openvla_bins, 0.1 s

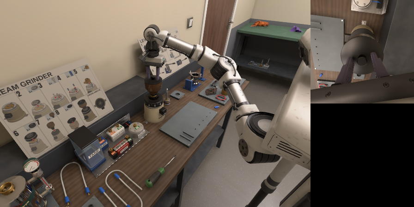R -11 -141 908, 2 80 60, -94 -19 29, 40. Base. Camera 697, -2 -79 -61

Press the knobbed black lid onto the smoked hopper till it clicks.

128 122 123 128 128 128 93 128 128 128
